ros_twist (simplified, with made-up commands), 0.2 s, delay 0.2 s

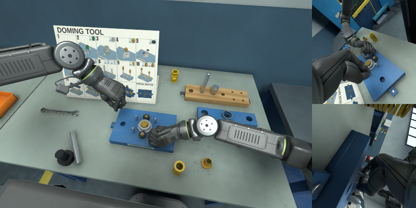R 363 72 42, 45 79 -42, -87 49 0, 4, tips 15 26 91, 15 47 92, 5 37 56, -8 35 51, -18 34 46. L 387 190 141, 0 0 -100, 13 99 0, 0, tips 12 -33 103, 20 -39 104, 5 -40 105, -8 -34 51, -18 -33 46. Base. Head 9 53. Camera 126 13 547, 59 10 -80, 16 -99 0

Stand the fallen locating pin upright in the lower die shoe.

right_twist: {linear: {x: 0.000, y: 0.000, z: 0.000}, angular: {x: 0.00, y: 0.00, z: 0.00}}
right_gripper: {position: 0.009}
right_thumb: {thumb_x: 0.001, thumb_y: -0.012, thumb_z: 0.001}
right_index: {index_x: 0.000, index_y: 0.011, index_z: 0.001}
right_middle: {middle_x: 0.000, middle_y: 0.000, middle_z: 0.000}
right_ring: {ring_x: 0.000, ring_y: 0.000, ring_z: 0.000}
right_little: {little_x: 0.000, little_y: 0.000, little_z: 0.000}
left_twist: {linear: {x: 0.000, y: 0.000, z: 0.000}, angular: {x: 0.00, y: 0.00, z: 0.00}}
left_gripper: {position: 0.000}
left_thumb: {thumb_x: 0.000, thumb_y: 0.000, thumb_z: 0.000}
left_index: {index_x: 0.000, index_y: 0.000, index_z: 0.000}
left_middle: {middle_x: 0.000, middle_y: 0.000, middle_z: 0.000}
left_ring: {ring_x: 0.000, ring_y: 0.000, ring_z: 0.000}
left_little: {little_x: 0.000, little_y: 0.000, little_z: 0.000}
cmd_vel: {linear: {x: 0.000, y: 0.000}, angular: {z: 0.00}}
head: {pan: 0.00, tilt: 0.00}
